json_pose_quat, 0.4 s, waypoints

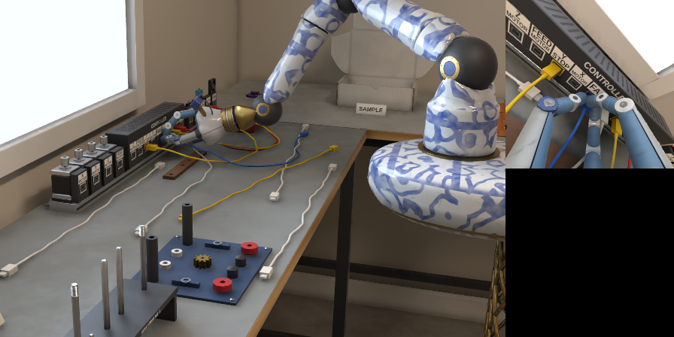R 728 -102 54, 95 9 -31, 15 -97 19, 4, tips 0 -13 145, 4 0 141, -5 12 144. Base. Camera 70 1492 527, 26 -92 -31, -96 -27 2
{"arm": {"position": [0.728, -0.102, 0.054], "rotation": [0.032, 0.801, 0.119, 0.586], "gripper": 0.004, "thumb": [0.000, -0.013, 0.145], "index": [0.004, 0.000, 0.141], "middle": [-0.005, 0.012, 0.144]}, "base": [0.000, 0.000, 0.000]}

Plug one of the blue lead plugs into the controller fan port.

{"arm": {"position": [0.736, -0.102, 0.050], "rotation": [0.031, 0.800, 0.122, 0.587], "gripper": 0.000, "thumb": [0.000, 0.000, 0.139], "index": [-0.003, -0.002, 0.136], "middle": [0.006, -0.003, 0.134]}}
